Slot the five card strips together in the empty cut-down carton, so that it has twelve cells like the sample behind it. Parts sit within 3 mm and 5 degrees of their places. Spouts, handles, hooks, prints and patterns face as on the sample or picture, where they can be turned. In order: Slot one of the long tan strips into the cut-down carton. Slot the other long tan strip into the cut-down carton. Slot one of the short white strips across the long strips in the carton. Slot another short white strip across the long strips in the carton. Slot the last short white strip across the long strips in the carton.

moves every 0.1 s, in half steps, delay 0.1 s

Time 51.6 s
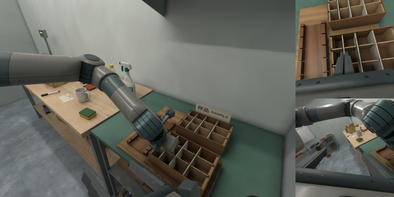C531 R471584303428513569562556554128e470621205 L517628354533586539577500436002e438545385

hold
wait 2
L496508499
L496500499500500500515
hold
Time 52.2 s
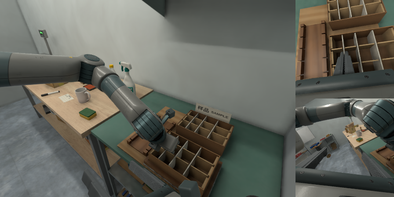C531 R471584303428513569562556554128e470621205 L517628354533586539577500436002e438545385

L498498500
L498492500
L498490500
L498476500
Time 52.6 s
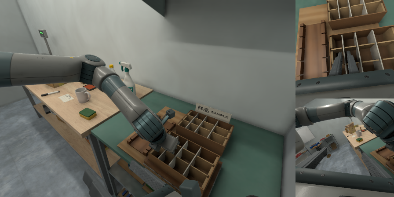C531 R471584303428513569562556554128e470622205 L517628354533586539577500436017e438545385

L498454500e503470509
L495420495e504450513
L488394486500500500540e504432517
L472384469500500500540
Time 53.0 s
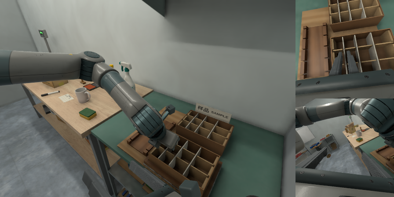C531 R471584304428513569562556554128e470622205 L517622354533586539576500436017e438541386

L459390453500500500540
L457412451500500500528
L462438458
L475464476
